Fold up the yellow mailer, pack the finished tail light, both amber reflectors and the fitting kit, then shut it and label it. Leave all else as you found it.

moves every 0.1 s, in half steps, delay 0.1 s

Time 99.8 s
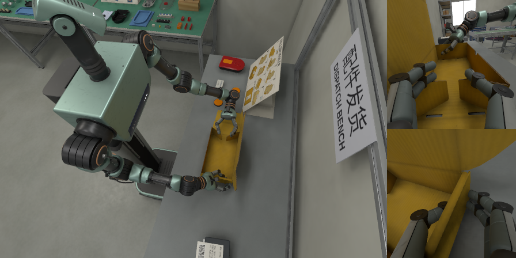C561 R518759311578557527520518404014t500504637i512536648m488534650e397711312 L522747371475511404405514527051t500533645i512465647m488465647e467704429

R494494496520500502500 L494512500
R496490496518502502500
R498490496t500506496i500490499m500491500
hold
R498496498504498498500
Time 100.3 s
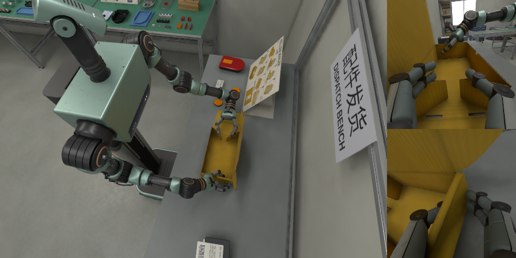C561 R518757310578555531516529406014t500502639i512533648m488534651e396712310 L522747371475511404405513527053t500534645i512465647m488464647e467704429

R498498498t500507495
hold
Rt500505496i500493498m500500498
Rt500516487i500490497m500498498
hold
Rt500515488
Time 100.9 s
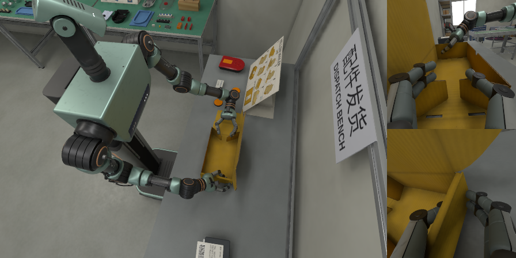C561 R518757310578554531516530406015t500502638i512533648m488535650e396712310 L522747371475511404405513527053t500534645i512465647m488464647e467704429

Rt500514489i500488498m500495499
Rt500513490
Rm500495498
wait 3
R496508498
R494520500
R494528502500498500500
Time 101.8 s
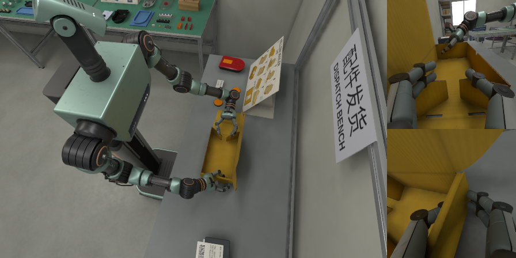C561 R518758310578554532517531406014t500504637i512534647m488535648e396712310 L522747371475511404405513527052t500534645i512465647m488465647e467704429

R492536504
R492546506
R490554506
R488552506m500496499
hold
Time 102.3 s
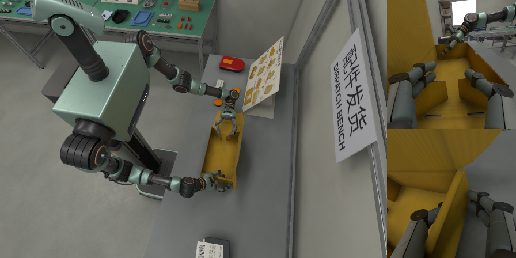C561 R518759311579554529514529405013t500505636i512535647m488536648e397711311 L522747371475511404404514526051t500532645i512465647m488463647e467703429

R488546504m500496499
Rm500496499
Rm500497499
R488544504500488496500
R488546504494484494500
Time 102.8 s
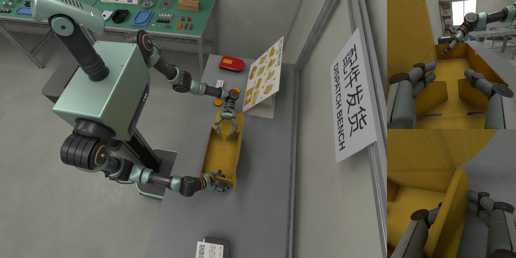C561 R518760311578556528512530405013t500506636i512535647m488537647e398711312 L522747371475511404404513526051t500532645i512465647m488463647e467703429

R486548504486478490500
R486550504482476488500
R484552500480476488500
R482554498480478486500
R482558494480482486500
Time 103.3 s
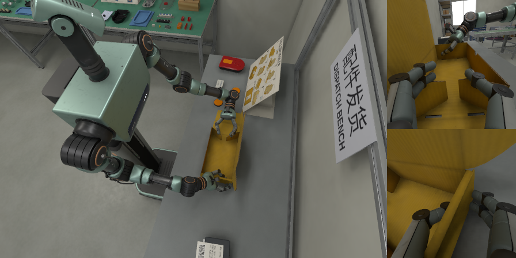C561 R518759312577556531525518405015t500509634i512544647m488540646e398712312 L522747371475511404405513527052t500533645i512465647m488463647e467703429

R480560492486488488500
R480560492
R480554492500498496500
R480544490504502498500
R482534492506504496500
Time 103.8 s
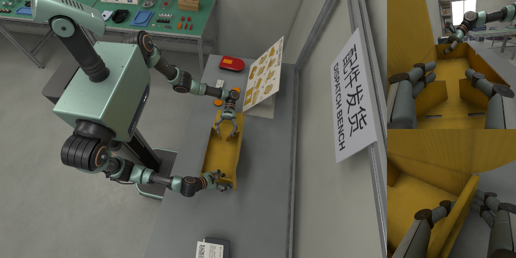C561 R518759313576557532530512405017t500511633i512547647m488542646e398712312 L522747371475511404405513527053t500534645i512465647m488464647e467704429

R482524494506500494500m500493499
R482522498m500496499
R484520500502492492500
Rm500498499
hold
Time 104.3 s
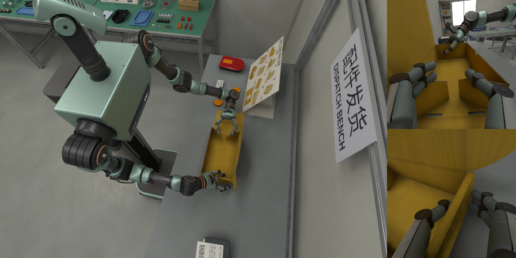C561 R518759312577557529525515404015t500508635i512542648m488538646e397711312 L522747371475511404405513527051t500533645i512465647m488465647e467704429

Rm500498499
hold
R486516498508496496500
R488508498512500498500
R490502496516502498500 L496510498
R492498496518504500500
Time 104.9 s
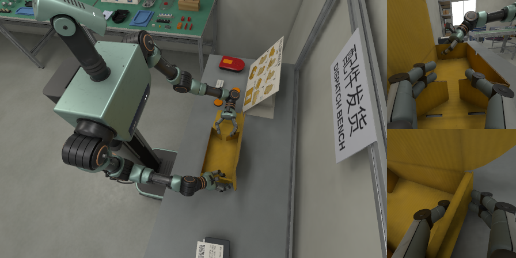C561 R518759312577556529522519404014t500508635i512541648m488538645e397711312 L522747371475511404405513527052t500533645i512465647m488465647e467704429

R494492494518506502500m500498499 L494510500
R494490494516506502500i500483498 L494508500
R496490496t500510491i500484498
R498494496504500500500i500486498m500499499
hold
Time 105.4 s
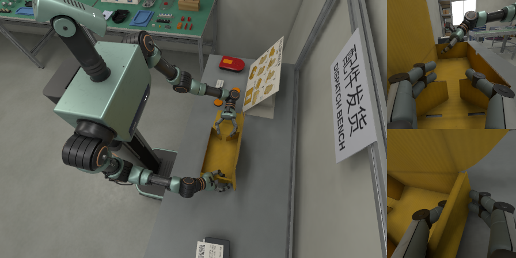C561 R518757311578554531517530406014t500507636i512539648m488538644e396712311 L522747371475511404405513527053t500534645i512465647m488465647e466704429

Rm500498498
Rt500509491i500491499m500493503
Rt500514485i500484498m500494503
hold
hold
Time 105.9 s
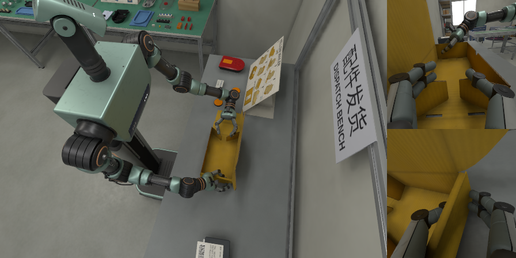C561 R518757311578554531517530406014t500506635i512538648m488537646e396711311 L522747371475511404405513527053t500534645i512465647m488465647e466704429

hold
Rm500494500
Rm500493500
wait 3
R498510500
R496522502
R494528502
R492538504
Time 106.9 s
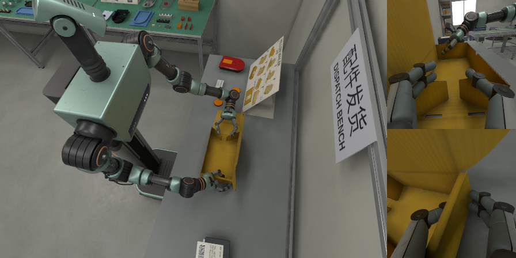C561 R518758311579554531516529406014t500507635i512538648m488537646e396711311 L522747371475511404405513527052t500534645i512465647m488465647e467704429

R490550506
R490556508
R488556508
hold
hold
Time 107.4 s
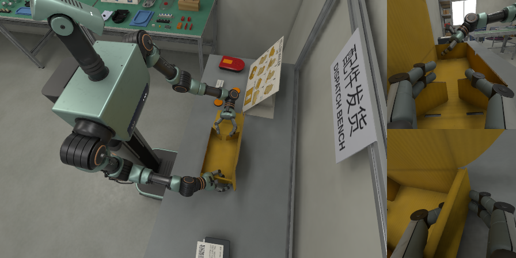C561 R518760311579555528514528405014t500507634i512538648m488538647e397711312 L521747371475511404404513526052t500533645i512465647m488463647e467703429

hold
R488550508496486494500
R486552508488482490500
R486554506484478488500
R484556504482480486500
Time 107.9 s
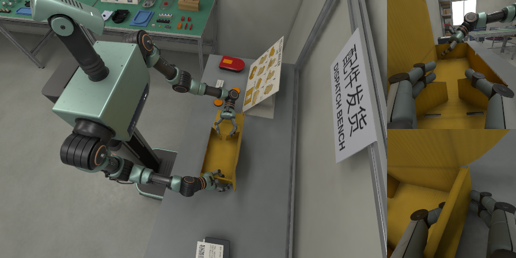C561 R518760312577557529518525405014t500508633i512540647m488539647e398712312 L521747371475511404404513526052t500533645i512465647m488463647e467704429

R484558500482484484500
R482562498482486484500
R482564496486492488500
R480566494
R480556492500504494500
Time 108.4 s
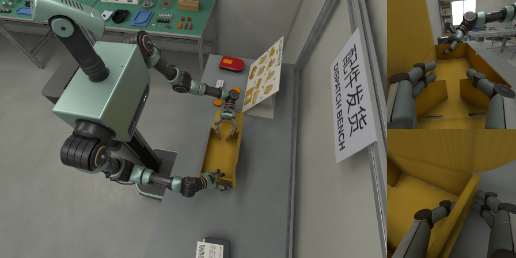C561 R518759313576556533533511406018t500511631i512549647m488543647e398712311 L521747371475512404405513527055t500536645i512465647m488465647e467704429

R480544492504506494500
R482532494506508494500
R482522496506504494500
R484520500506500492500
hold
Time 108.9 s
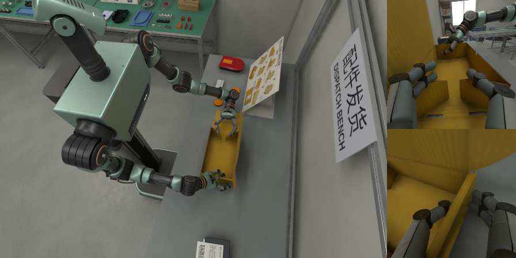C561 R518759312576559530526514405015t500509633i512543648m488539647e398712312 L522747371475511404405513527053t500536645i512465647m488466647e466704429

hold
hold
R486514500506498494500
R488508500512502496500 L498508498
R490502498516504498500
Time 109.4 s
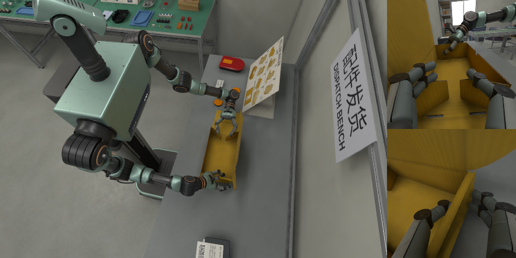C561 R518759312576557530525516405015t500508633i512543648m488539647e397711312 L522747371474511404405513527054t500536645i512465647m488467647e466704429

R492496496518506500500 L498506498
R492490496518508502500
R496488496516508502500
R498488496
R498494496 L498506500
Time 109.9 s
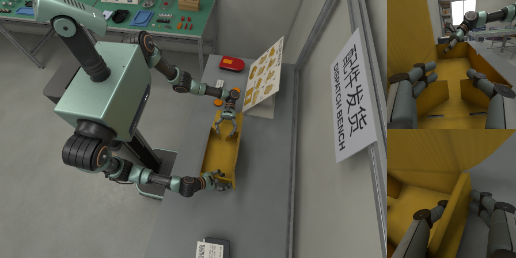C561 R518758312577555531518528406015t500508634i512541648m488540647e396711312 L522747371474511404405513527054t500536645i512465647m488466647e466704429

hold
hold
Rt500508493i500491498m500491499
Rt500513490i500484498m500487499
Rt500515488
Rt500515488
